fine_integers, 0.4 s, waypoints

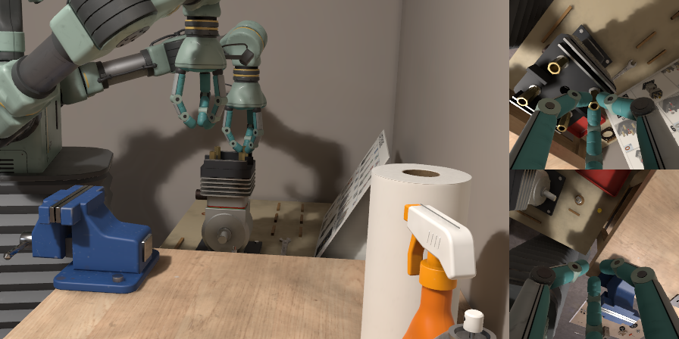R 400 -216 349, 0 0 -100, -25 -97 0, 16, tips 0 -16 147, 14 9 147, -14 8 146. L 522 47 254, 0 0 -100, 46 89 0, 8, tips 0 12 145, 10 -6 145, -11 -6 145. Base. Camera 314 -1334 494, 16 97 -21, 99 -16 3
39966,-21567,34856,-31127,4026,68,1637,0,-1634,14661,1402,866,14667,-1363,786,14634,52181,4692,25374,7365,30524,61,773,0,1200,14522,995,-567,14538,-1050,-609,14513,0,0,0

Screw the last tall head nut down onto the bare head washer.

39928,-21569,34871,-31123,4026,63,1624,0,-1639,14660,1397,871,14666,-1379,782,14631,52133,4685,25538,21416,22986,113,1488,0,-860,13267,-1717,939,12433,1513,841,12557,-9,-15,2
